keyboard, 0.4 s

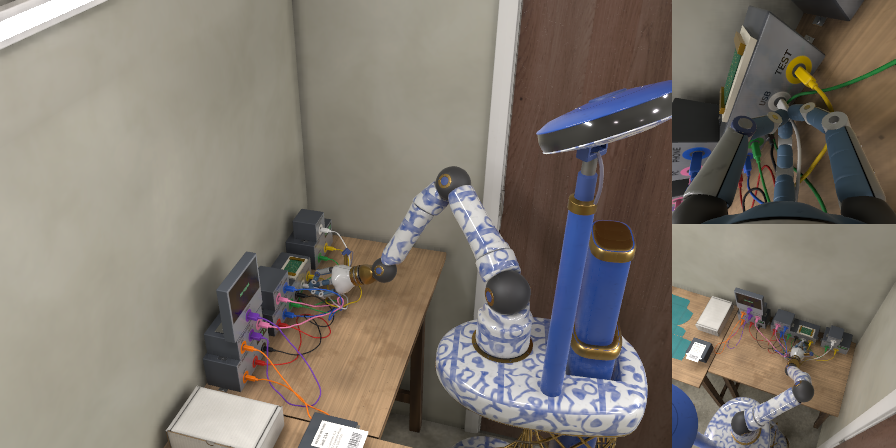R -129 1317 1715, -86 41 30, 39 91 -14, 1, tips 0 -2 145, 12 7 146, -8 6 147. Base. Camera 2189, -2 54 84, 100 4 0

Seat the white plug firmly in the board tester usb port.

> a4 r1 w1 x1
